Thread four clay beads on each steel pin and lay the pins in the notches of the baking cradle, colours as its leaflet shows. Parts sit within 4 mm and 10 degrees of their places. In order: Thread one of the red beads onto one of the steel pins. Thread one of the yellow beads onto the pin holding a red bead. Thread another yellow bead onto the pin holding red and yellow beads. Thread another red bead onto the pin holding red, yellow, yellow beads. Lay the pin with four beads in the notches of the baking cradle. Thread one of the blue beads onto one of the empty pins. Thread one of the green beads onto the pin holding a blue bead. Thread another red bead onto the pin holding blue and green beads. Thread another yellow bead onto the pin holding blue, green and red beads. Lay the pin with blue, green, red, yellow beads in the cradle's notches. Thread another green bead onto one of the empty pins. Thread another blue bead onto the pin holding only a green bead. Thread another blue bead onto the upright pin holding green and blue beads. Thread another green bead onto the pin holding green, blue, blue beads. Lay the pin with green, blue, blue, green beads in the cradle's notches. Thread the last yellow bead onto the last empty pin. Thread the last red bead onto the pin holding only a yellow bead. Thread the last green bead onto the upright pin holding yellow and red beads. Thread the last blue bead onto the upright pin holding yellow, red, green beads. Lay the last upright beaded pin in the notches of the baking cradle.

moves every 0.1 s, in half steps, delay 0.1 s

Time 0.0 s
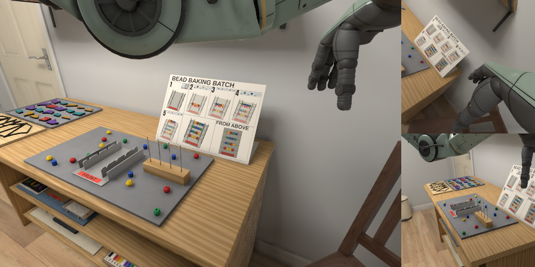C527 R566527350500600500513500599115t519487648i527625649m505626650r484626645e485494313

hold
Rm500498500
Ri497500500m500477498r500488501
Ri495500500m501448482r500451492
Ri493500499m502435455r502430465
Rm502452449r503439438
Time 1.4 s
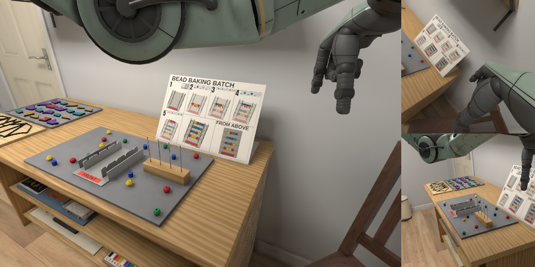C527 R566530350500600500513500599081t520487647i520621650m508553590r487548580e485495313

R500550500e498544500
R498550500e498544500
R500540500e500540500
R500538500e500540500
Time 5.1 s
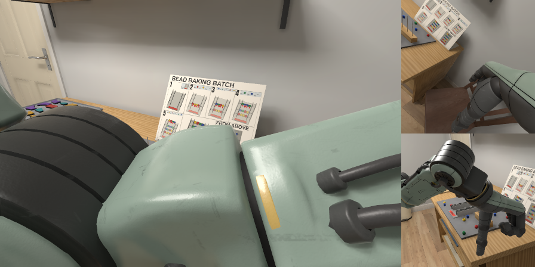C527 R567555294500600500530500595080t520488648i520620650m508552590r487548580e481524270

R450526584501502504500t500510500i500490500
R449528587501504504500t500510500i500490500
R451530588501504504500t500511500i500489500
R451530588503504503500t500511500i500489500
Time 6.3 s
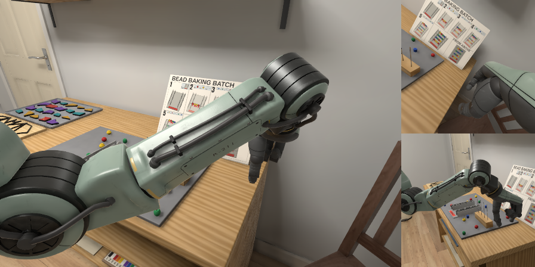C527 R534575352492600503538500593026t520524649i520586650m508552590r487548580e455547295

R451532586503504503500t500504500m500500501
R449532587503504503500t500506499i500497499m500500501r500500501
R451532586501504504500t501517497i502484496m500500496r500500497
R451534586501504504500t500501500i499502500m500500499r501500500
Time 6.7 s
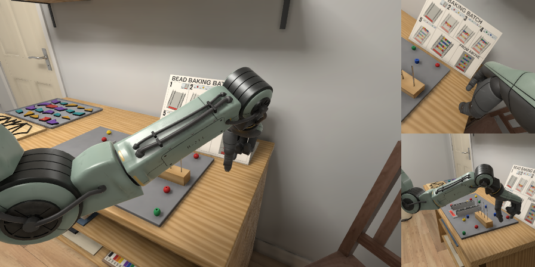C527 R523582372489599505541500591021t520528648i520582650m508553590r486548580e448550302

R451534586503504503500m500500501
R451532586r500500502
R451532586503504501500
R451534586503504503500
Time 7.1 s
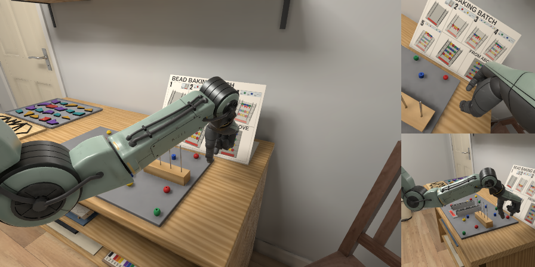C527 R512589391486599506543501590019t520530648i520583650m508553589r487548580e443550309

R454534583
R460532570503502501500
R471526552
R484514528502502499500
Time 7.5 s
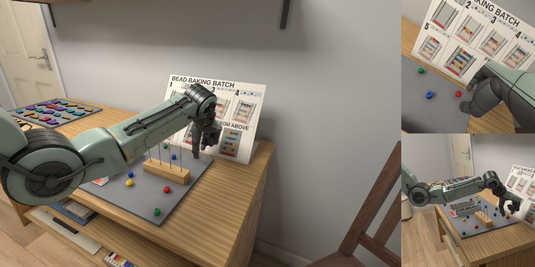C527 R501597409484599507545501589020t520529648i520584650m508553590r486548580e440548316

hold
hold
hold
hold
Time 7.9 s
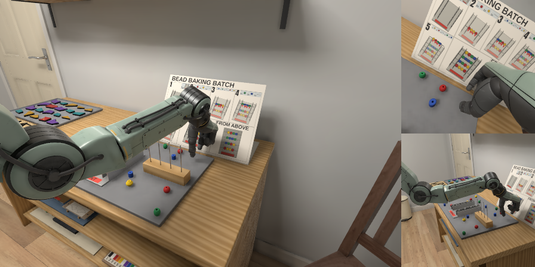C527 R499599413485599508546500589020t520529648i520584650m508553590r486548580e439548318

hold
R475480508
R447462518
R422466524
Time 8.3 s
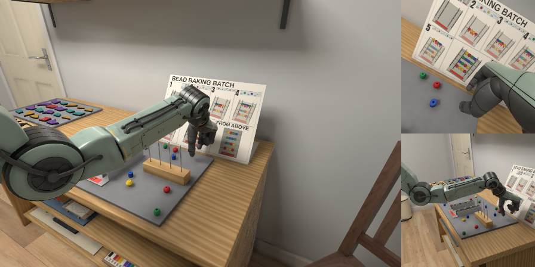C527 R497597414485598508546500589020t520529648i520584650m508553590r486548580e438549318

R406476529
R403486530
R403490530501500502500
R403492530
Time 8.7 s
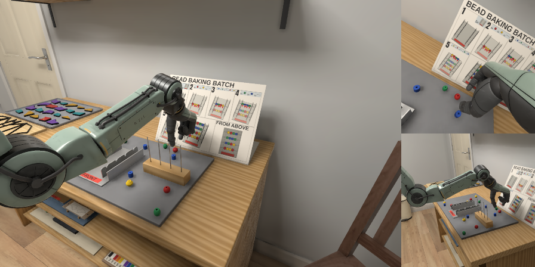C527 R478591420485599508546500589020t520529648i520584650m508553590r486548580e428552317

R403494530
R401496533
R401498531
R403500530
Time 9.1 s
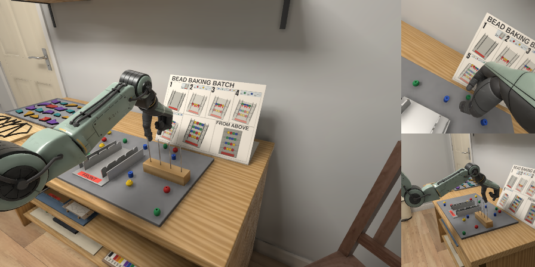C527 R456590427485599508546500589020t520529648i520584650m508553590r486548580e419555318

R403500530
R403502530
R403504530
R403506530
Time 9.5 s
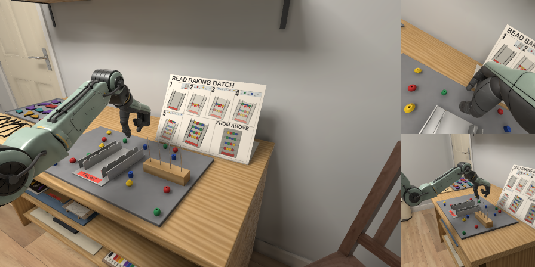C527 R434590434485598508546500589020t520529648i520584650m508553590r486548580e411555320

R403510530
R403516530
R408520529503498501500
R429528522
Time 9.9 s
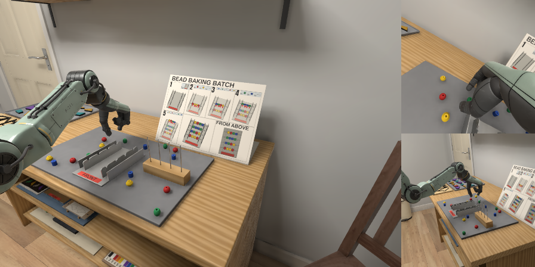C527 R412593441485599508546500589020t520529648i520584650m508553590r486548580e403554323

R452532514
R477520508500500500500
hold
hold
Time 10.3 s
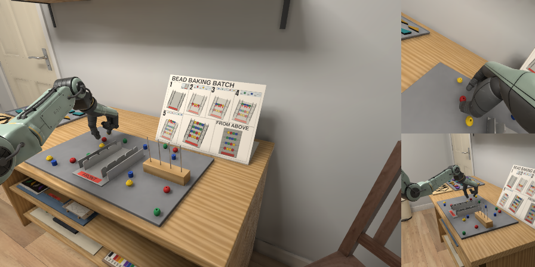C527 R400598444485598508545500589020t520529648i520584650m508553590r486548580e399553325

hold
R501520497t500502500i500499500
R503538495t500505500i501496500
R503530495
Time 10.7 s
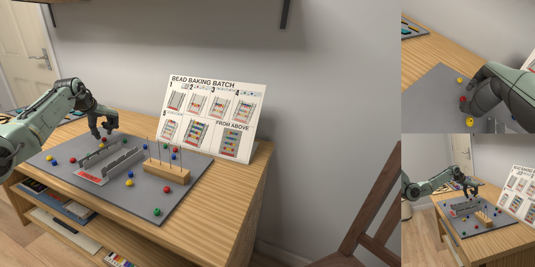C527 R401600444485598509545499589020t520529648i520583650m508553590r486548580e399553325

R502512499t500504500i500496500
Rt500503500i500496500
Rt500504500i500496500
Ri500496500
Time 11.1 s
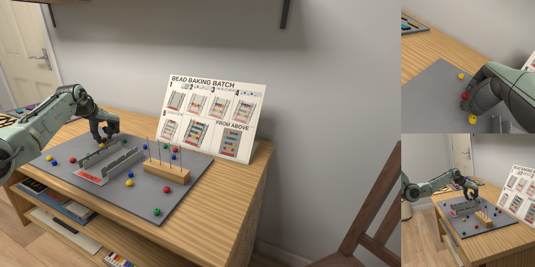C527 R401604444484598509545499589014t520533649i520579650m508553590r486548580e399554324

Rt499505500i500496500
Rt500505500i501496500
Rt500505500i501496500
Rt500506499i501496500
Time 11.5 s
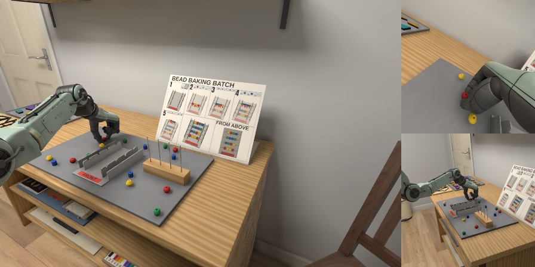C527 R401604444484598508545500589008t520536649i521574650m508553590r486548580e399554324

Rt500504499i500498500
Rt500505499i500497499m500500499r500500499
Rt500507498i500495498m500499496r500500496
R499502498
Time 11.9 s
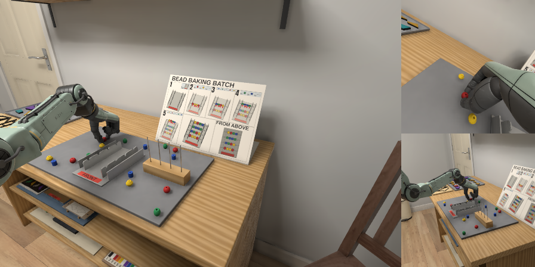C527 R401604444484598509545499589006t520537649i521572650m508553590r486548580e399554324

R500500500t500508498i501495498m500500496r500500496
R504492499t500506499i501495499m500500496r500500497
R514468491t501504499i501496499m500500496r500501497
R527444480m500500497
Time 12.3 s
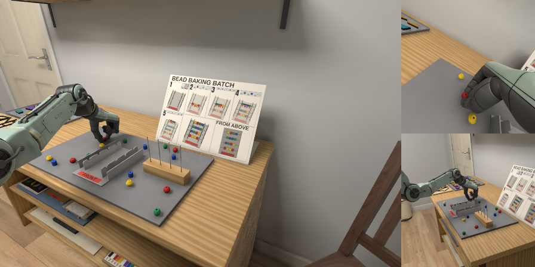C527 R401603443485598508545499589005t519539649i521572650m508552585r486549575e400554324

R547440465
R564446453
R573450448
R575454447t500505499i500495499
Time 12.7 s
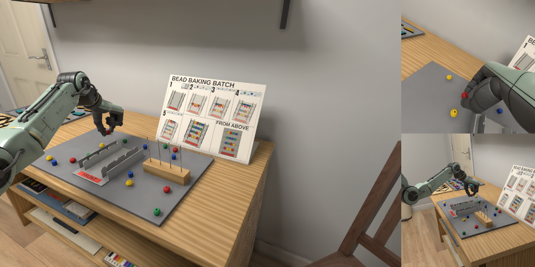C527 R411591436485598509546499589005t519538649i522572650m508552582r486549573e403556319

R577458447t500506499r500500499
R576460445t501506499i501494499m500501499r500501498
R576460445i501494498m500501498
R579464446
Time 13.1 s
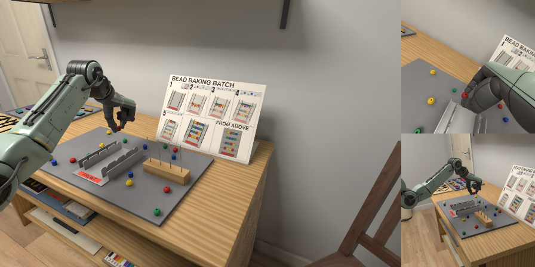C527 R428581424484598509546499589005t519539649i521572650m508553581r486550572e408558313

R579464446r500500499
R578464444
R580466444
R580468444
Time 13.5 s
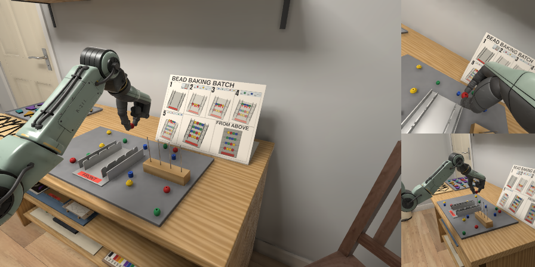C527 R445573412484598509545499589005t519538649i521572650m508553580r486550571e414559309

R580470444
R582472443
R582474443
R580476444
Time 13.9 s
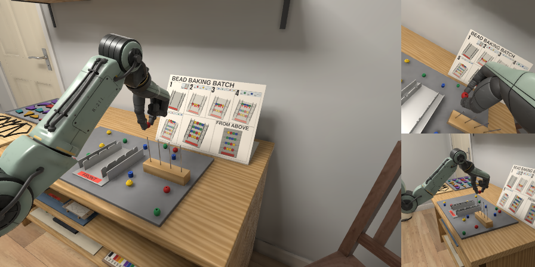C527 R463566399484598509545499589005t519538649i521572650m508553580r486550570e421558307

R580482444
R582488443
R582500443
R576512445
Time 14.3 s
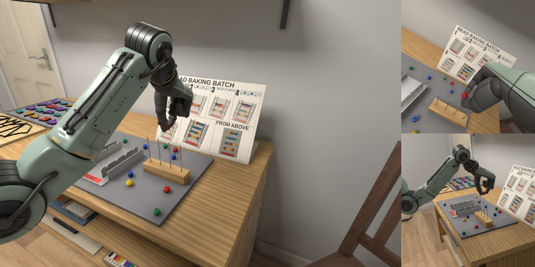C527 R481562386484598509545499589005t519538649i521572650m508553580r486550570e430557305

R554528461
R531540479
R512530492
hold
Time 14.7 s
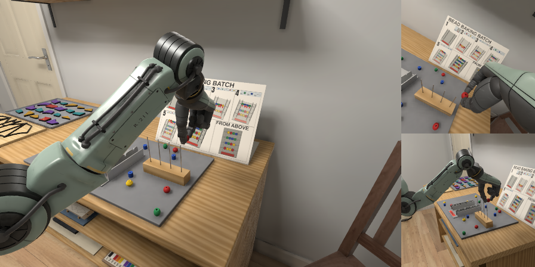C527 R494568377484598509545499589005t519538649i521572650m508553580r486550570e434556301

Ri500496499m500500499
Rt501505499i500497499m500500501r500500501
R498500501r500500502
R486500509m500499502
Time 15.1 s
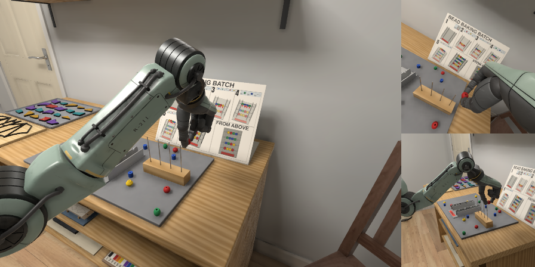C527 R494569377484598509545499589005t519538649i521572650m508553580r486550570e433557300

R473502515t501504499
R475506513
R482508508
R493508504
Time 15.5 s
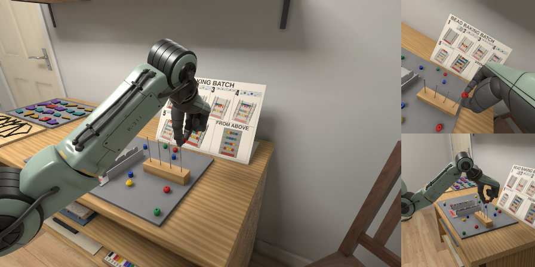C527 R490569380484598509545499589005t520539649i521573650m508552581r486550572e431557301

R501510502
R500512500
R500512500
R500508500
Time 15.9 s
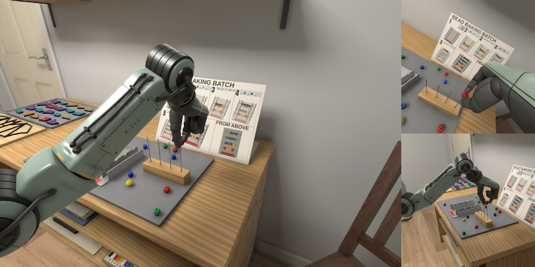C527 R489572380484598509545499589005t520539649i521573650m508552581r486550572e429558300

hold
hold
R499546498t500502500i500498500
R499590498t499500500i500499500
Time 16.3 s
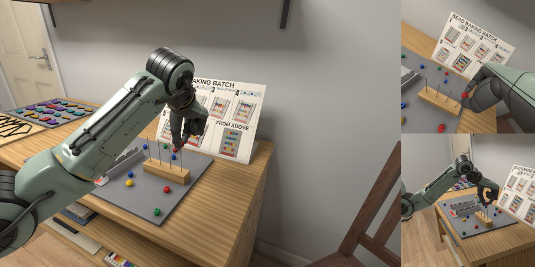C527 R489573380484598509545499589005t520539649i521573650m508552581r486550572e429558300

R499600496t500499500i500501500
R501586496
R501552497t501499500i500502500
Rt501499500
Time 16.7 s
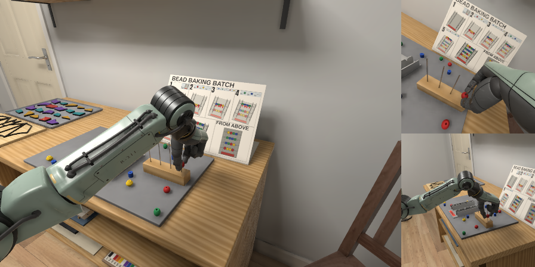C527 R489592380484598508545500589007t519537649i521574650m508552581r486550572e424561295

R500500500t500495500i499505500
Rt500493500i499507500m500500503r500499504
Rr500498505
Rr500499506
